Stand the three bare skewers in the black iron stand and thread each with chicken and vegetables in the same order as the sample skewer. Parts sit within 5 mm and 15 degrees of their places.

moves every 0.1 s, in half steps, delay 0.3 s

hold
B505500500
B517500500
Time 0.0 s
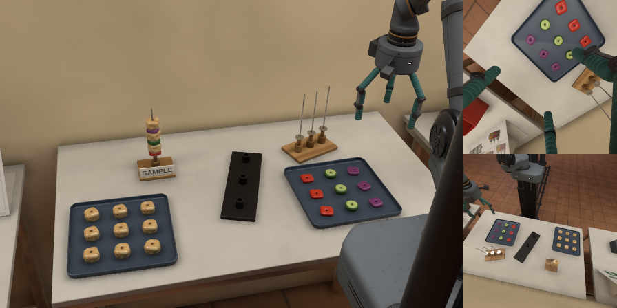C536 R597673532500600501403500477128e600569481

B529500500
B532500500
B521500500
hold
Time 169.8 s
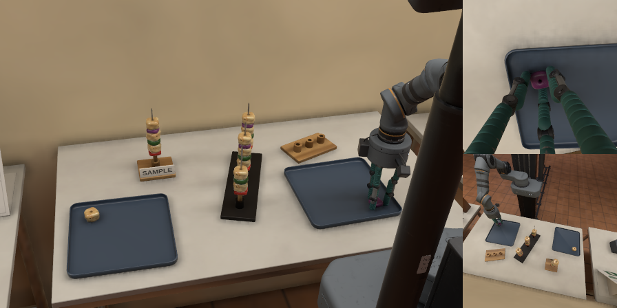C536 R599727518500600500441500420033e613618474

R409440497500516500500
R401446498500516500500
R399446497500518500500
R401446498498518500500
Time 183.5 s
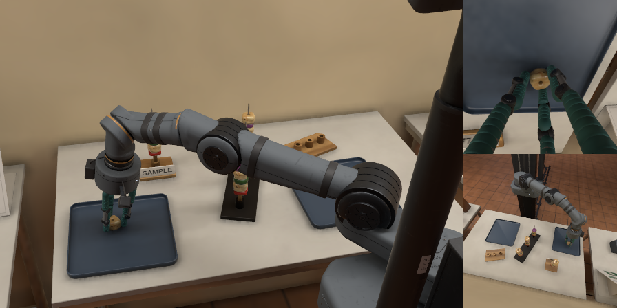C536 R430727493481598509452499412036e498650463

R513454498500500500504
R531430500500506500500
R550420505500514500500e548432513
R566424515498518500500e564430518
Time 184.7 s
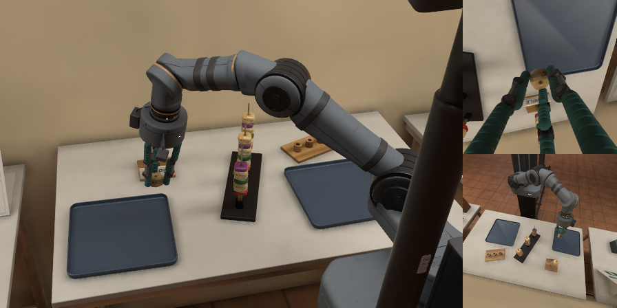C536 R460696500484598514431499428035e524620469

R588448529498524498500
R590452529500524498500
R591456527500522498500
R594462530498522498500
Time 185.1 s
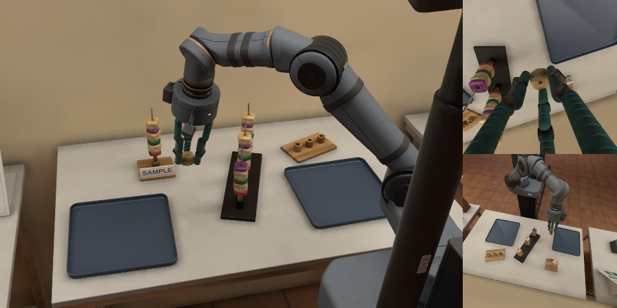C536 R479684506487598517419499441035e540609470

R592468530498520498500
R578480527498514498500
R559490519500508498500
R533496510
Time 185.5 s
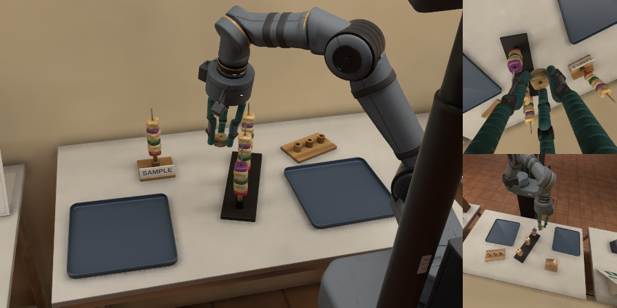C536 R498675512489598518411499455035e555601470

R510498502500502500500
R500500500
hold
R500502500
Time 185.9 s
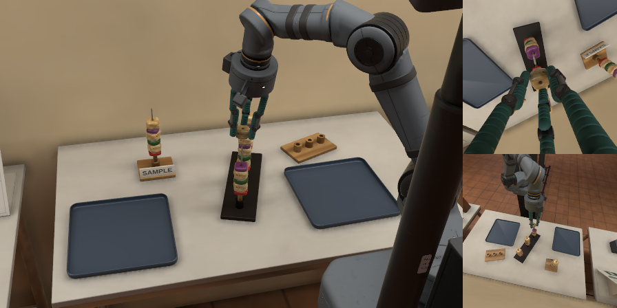C536 R509673515491598519409499460035e565598469

R500504490
R499508482
R499510482e505506495
R501512486
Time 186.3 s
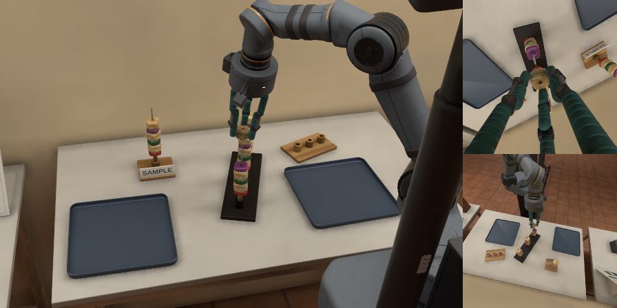C536 R509674515491598519408499460035e565598469

R501520492498500500500
R500526498
R498532500
R498534500
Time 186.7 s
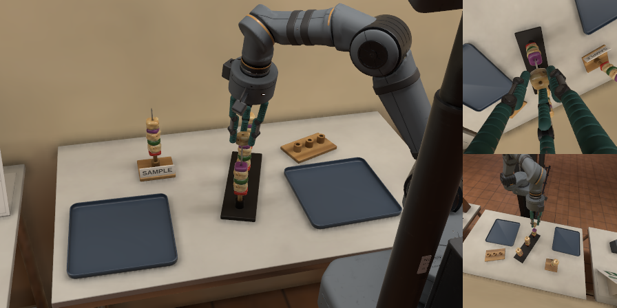C536 R509676511491598519408499460035e566598468

R500544498
R500548500
R500540500
R500528500
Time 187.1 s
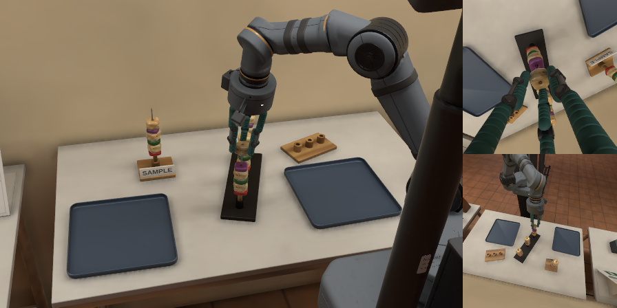C536 R509682511491598518408499460035e565600469

R500516500
R500508500500500500512
hold
hold
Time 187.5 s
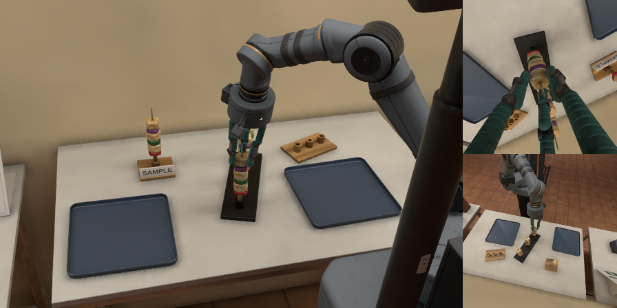C536 R509691511491598518408499460035e564602470

hold
hold
hold
R500472500
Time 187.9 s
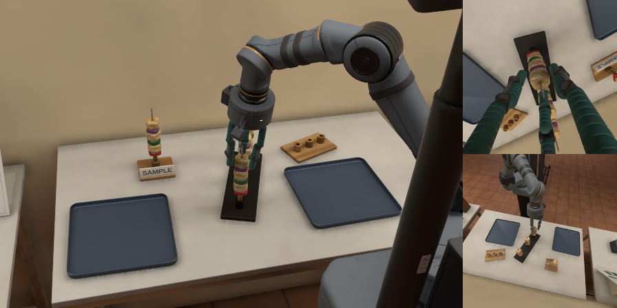C536 R509692511491598518408499460047e563602470

R500444500500500500507
R500428498
R505430495500500500519
R510438488498500498500
R514450480494500497518
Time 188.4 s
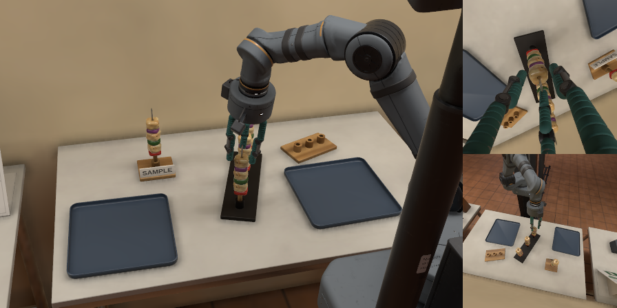C536 R508686511491598518408499460047e565600469

R519460473491500494500
R524468468487500492521
R527472464483500491500
R527474462483502491514
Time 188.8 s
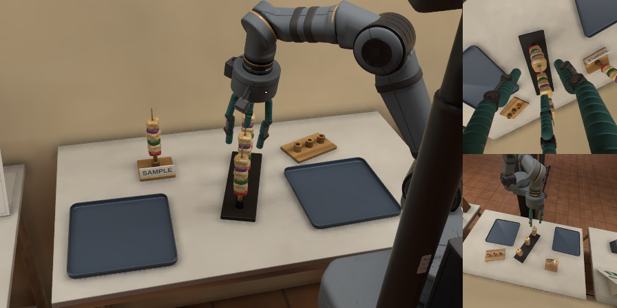C536 R510672509491598517408499460070e567596467

R527476464485502493500
R525480466485500493500
R516488479
R505496493
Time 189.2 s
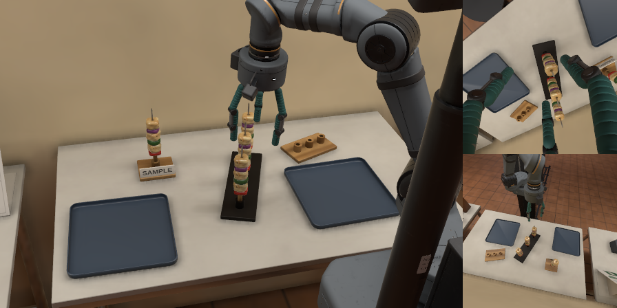C536 R516666501497600507408500460094e568595466

hold
hold
hold
hold
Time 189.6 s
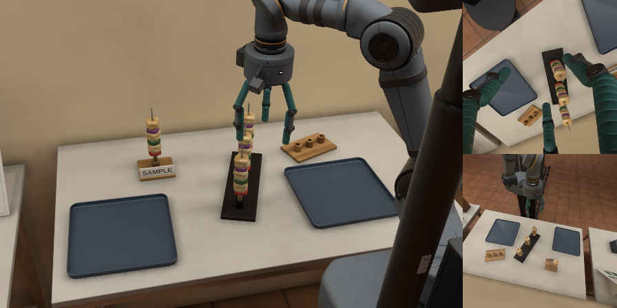C536 R519663497499600500408499460099e569594465

hold
hold
hold
hold
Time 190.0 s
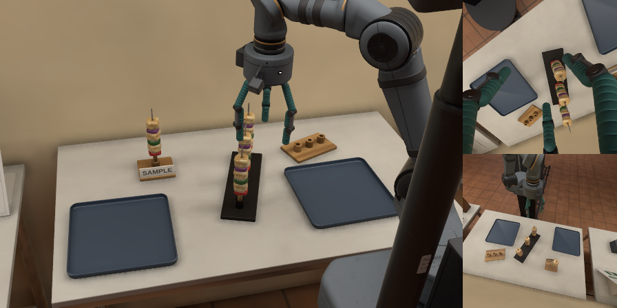C536 R519663497500600500408500460099e569594465

hold
hold
hold
hold
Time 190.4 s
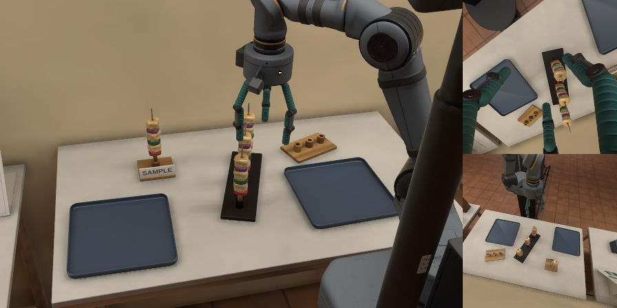C536 R519663497500600500408500460100e569594465

done
